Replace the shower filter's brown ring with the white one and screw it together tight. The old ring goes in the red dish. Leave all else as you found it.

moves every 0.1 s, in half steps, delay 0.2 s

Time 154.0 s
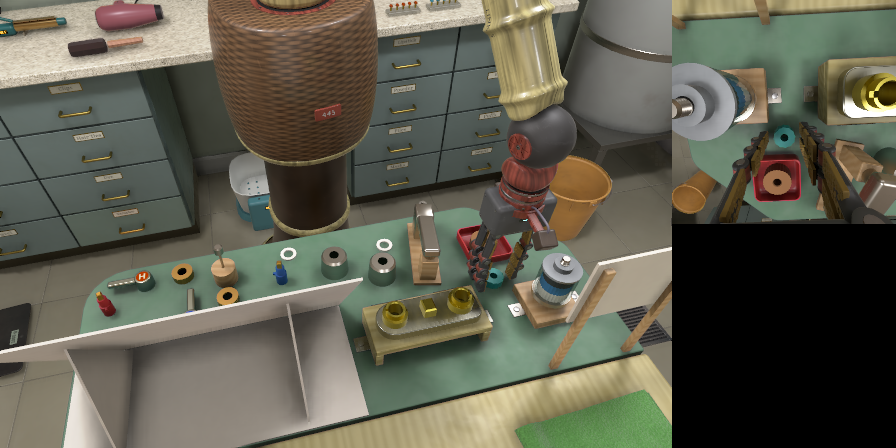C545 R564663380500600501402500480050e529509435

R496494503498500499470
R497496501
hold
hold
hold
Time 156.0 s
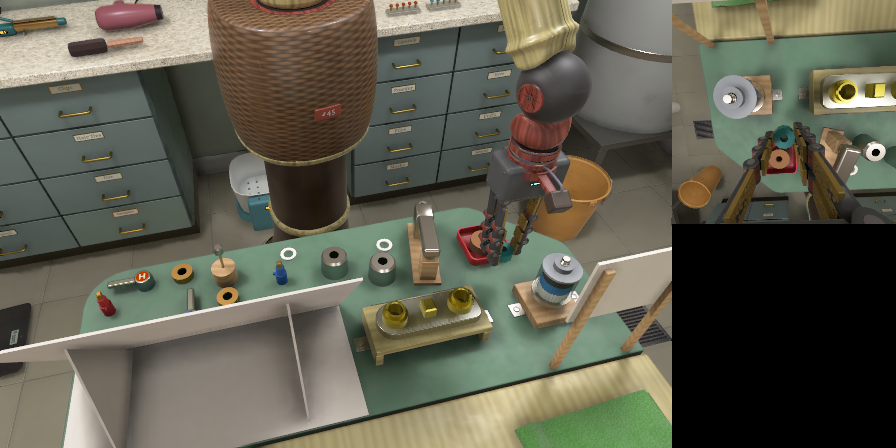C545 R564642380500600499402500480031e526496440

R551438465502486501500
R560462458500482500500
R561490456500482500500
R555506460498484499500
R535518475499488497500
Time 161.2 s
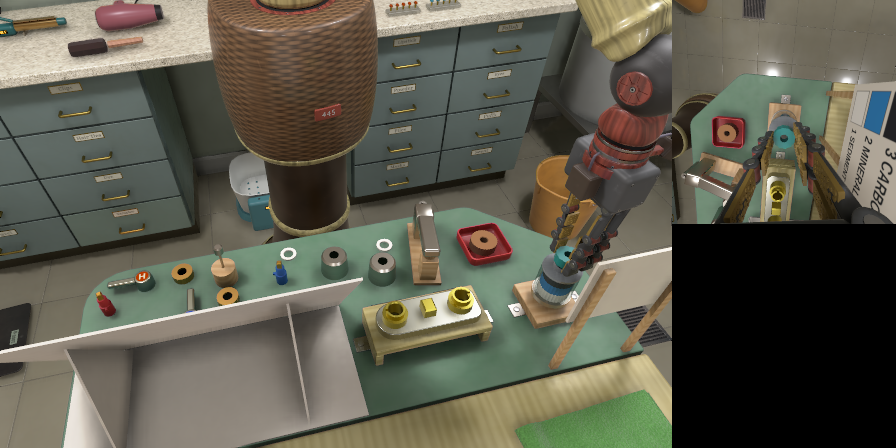C545 R583635367500600500534500406031e533503437

R499500502498614499500
R499500502498574499500
R499500502498532499500
hold
hold
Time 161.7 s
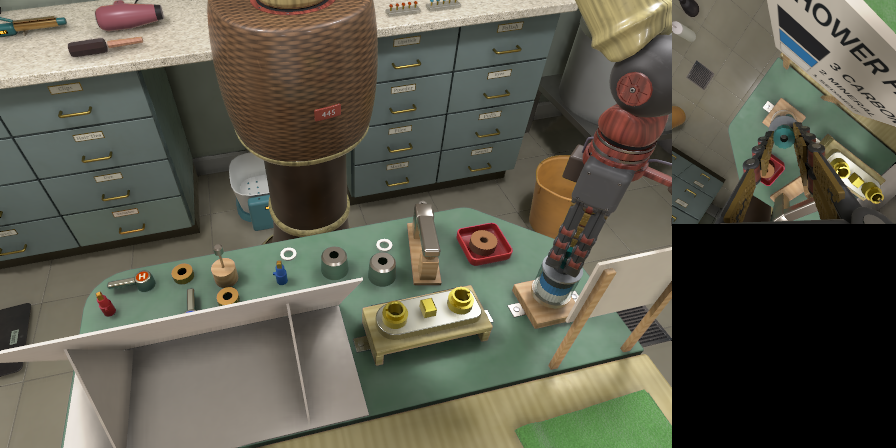C545 R583635367500600500439500420031e533503437

R499500502500500500511
Re507506490
hold
hold
hold
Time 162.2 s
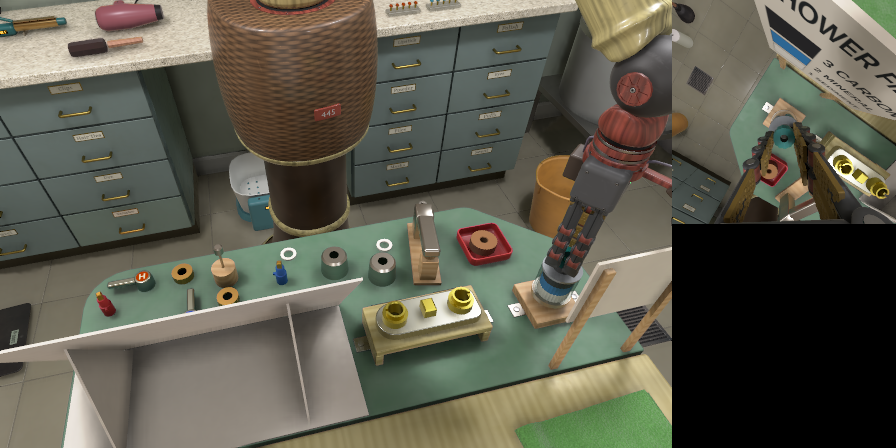C545 R583635367500600500435500424033e534503437

hold
R495494502498492499500
R495496502498454499500
R496496503500412500500
R497496501500386500500
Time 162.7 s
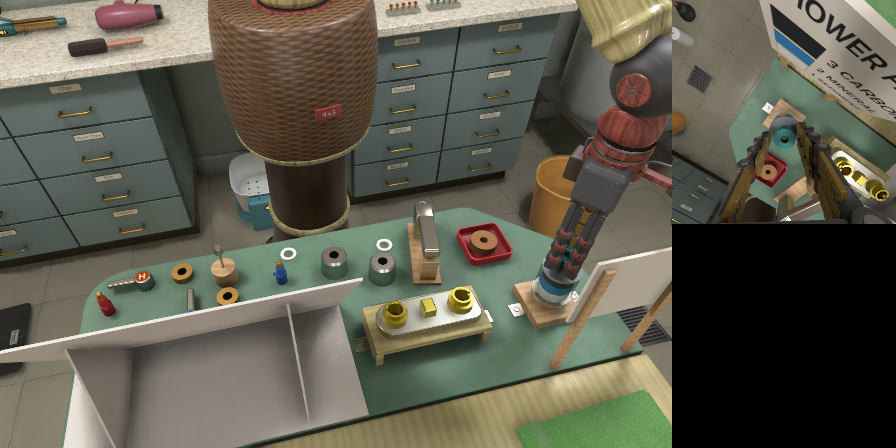C545 R583635367500600500438500422042e534502437

R497496501500382500500
R497496501500380500500
R497494501500380500500
R497494501500380500500
R496496503500380500500
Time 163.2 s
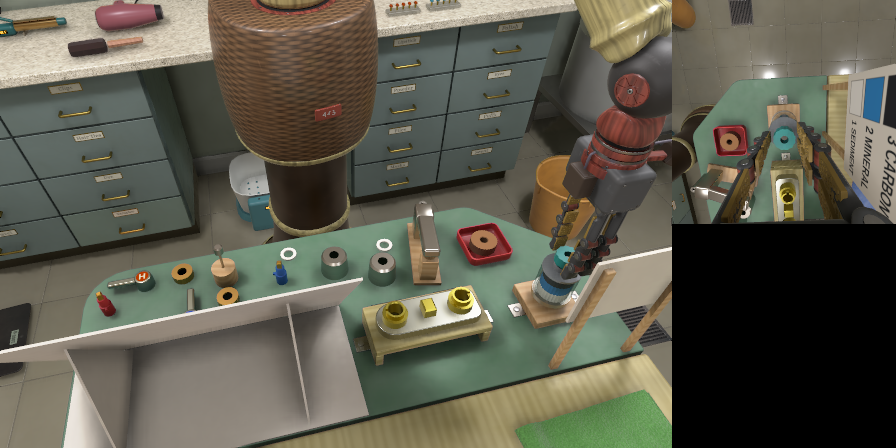C545 R583636367500600500530500405042e533502437

R496496503500380500500
R497496501499382502500
R497496501499382502500
R497496501500380500500
R497496501500380500500
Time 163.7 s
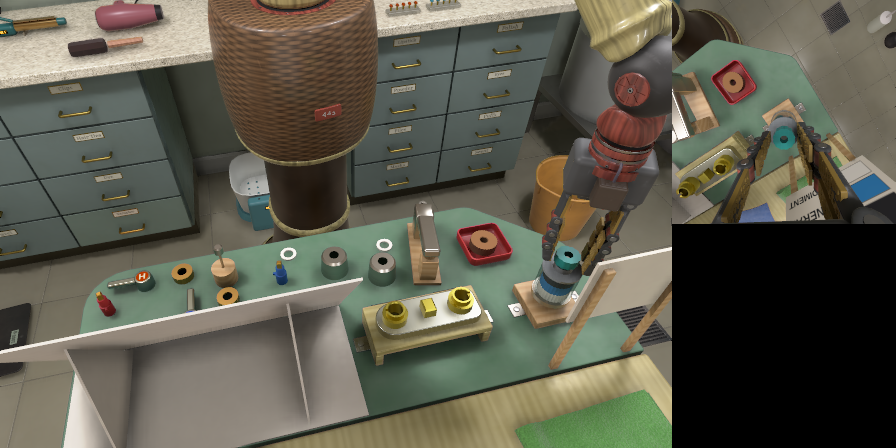C545 R583635367500600500597500477042e533502437

R496496500500380500500
R497496501500380500500
R497496501500380500500
R497494501500380500500
R496496503499382502500
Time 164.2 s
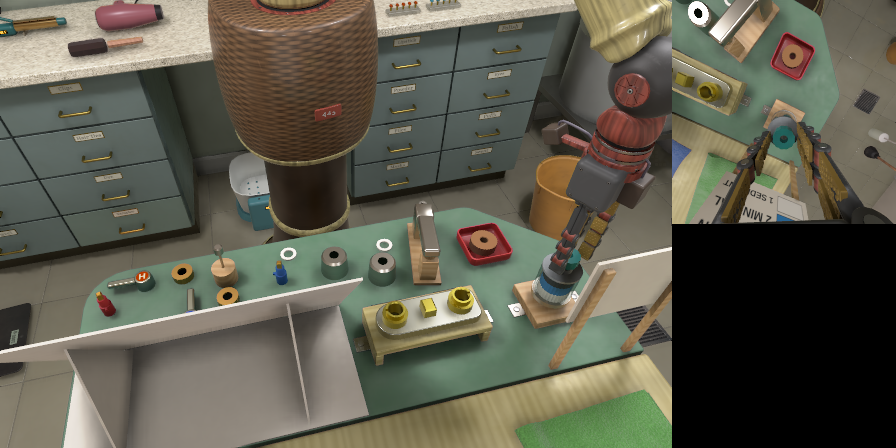C545 R583635367500600500569500573042e533502437

R497496501500382500500
R496496503500380500500
R497496501500380500500
R496496503498380499500
R497496501500380500500
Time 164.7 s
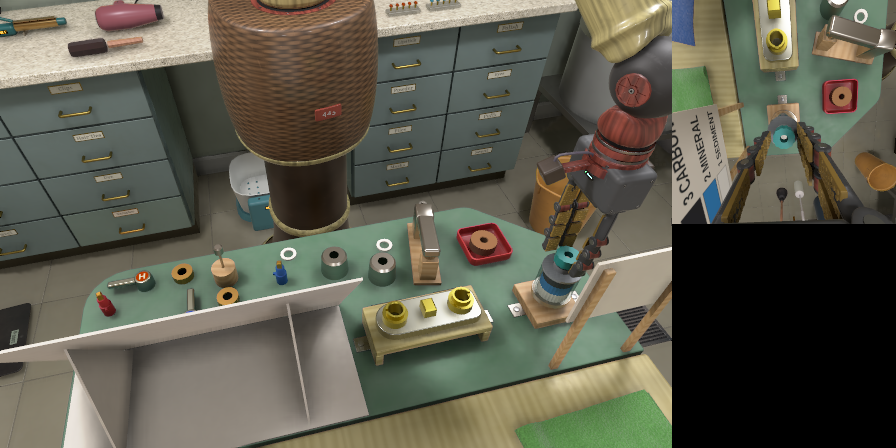C545 R583635367500600500472500596042e533502437

R497494501500380500500
R497496501500380500500
R496496503500382500500
R496496503500382500500
R497494501498388499500
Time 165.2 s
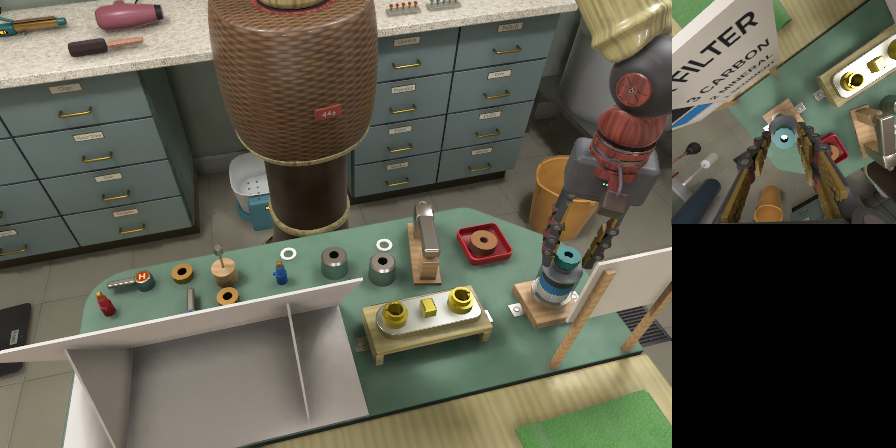C545 R583635367500600500403500525042e533502437

R497496501498426499500
R497496501500468500500
hold
R497496501500500500478
hold
